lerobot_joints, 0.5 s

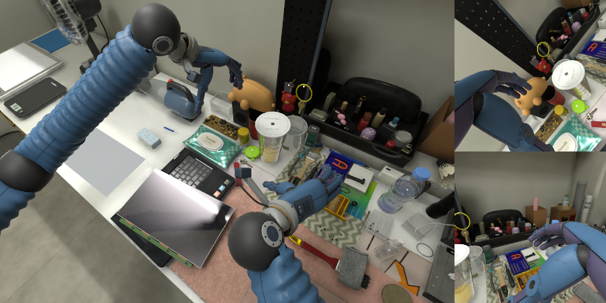R joints 79 33 -62 106 -163 86 -65, 892 -80 216, 61 39 -69, 68 -71 20, 116, tips 15 -27 139, 23 111 142, 6 111 142, -11 112 137. L joints 89 27 -48 77 53 -89 23, 952 187 295, 2 -1 -100, -98 21 -2, 116, tips 15 27 139, 23 -111 142, 6 -111 142, -10 -112 137. Torso joints 233. Camera 594 -157 714, 44 41 -80, 60 -80 -8
{"right_j1.pos": 78.7, "right_j2.pos": 32.9, "right_j3.pos": -61.8, "right_j4.pos": 106.4, "right_j5.pos": -163.2, "right_j6.pos": 85.8, "right_j7.pos": -64.7, "right_grip.pos": 100, "right_thumb_x.pos": 15.1, "right_thumb_y.pos": -27.1, "right_thumb_z.pos": 138.7, "right_index_x.pos": 23.0, "right_index_y.pos": 110.8, "right_index_z.pos": 142.2, "right_middle_x.pos": 6.0, "right_middle_y.pos": 111.0, "right_middle_z.pos": 142.1, "right_ring_x.pos": -10.5, "right_ring_y.pos": 111.5, "right_ring_z.pos": 137.5, "left_j1.pos": 88.8, "left_j2.pos": 27.1, "left_j3.pos": -47.8, "left_j4.pos": 76.8, "left_j5.pos": 53.0, "left_j6.pos": -88.7, "left_j7.pos": 23.0, "left_grip.pos": 100, "left_thumb_x.pos": 15.2, "left_thumb_y.pos": 26.9, "left_thumb_z.pos": 138.8, "left_index_x.pos": 23.0, "left_index_y.pos": -110.9, "left_index_z.pos": 142.2, "left_middle_x.pos": 6.0, "left_middle_y.pos": -110.9, "left_middle_z.pos": 142.1, "left_ring_x.pos": -10.5, "left_ring_y.pos": -111.6, "left_ring_z.pos": 137.4, "t1.pos": 233.1}

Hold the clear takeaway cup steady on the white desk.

{"right_j1.pos": 96.6, "right_j2.pos": 24.6, "right_j3.pos": -92.2, "right_j4.pos": 97.1, "right_j5.pos": -164.5, "right_j6.pos": 87.2, "right_j7.pos": -22.5, "right_grip.pos": 100, "right_thumb_x.pos": 15.0, "right_thumb_y.pos": -27.0, "right_thumb_z.pos": 138.7, "right_index_x.pos": 23.1, "right_index_y.pos": 110.7, "right_index_z.pos": 142.2, "right_middle_x.pos": 6.1, "right_middle_y.pos": 110.9, "right_middle_z.pos": 142.1, "right_ring_x.pos": -10.6, "right_ring_y.pos": 111.5, "right_ring_z.pos": 137.5, "left_j1.pos": 92.3, "left_j2.pos": 15.9, "left_j3.pos": -50.4, "left_j4.pos": 61.0, "left_j5.pos": 51.4, "left_j6.pos": -81.7, "left_j7.pos": 17.0, "left_grip.pos": 100, "left_thumb_x.pos": 15.2, "left_thumb_y.pos": 26.9, "left_thumb_z.pos": 138.8, "left_index_x.pos": 23.0, "left_index_y.pos": -110.9, "left_index_z.pos": 142.2, "left_middle_x.pos": 6.0, "left_middle_y.pos": -110.9, "left_middle_z.pos": 142.1, "left_ring_x.pos": -10.5, "left_ring_y.pos": -111.6, "left_ring_z.pos": 137.4, "t1.pos": 233.9}
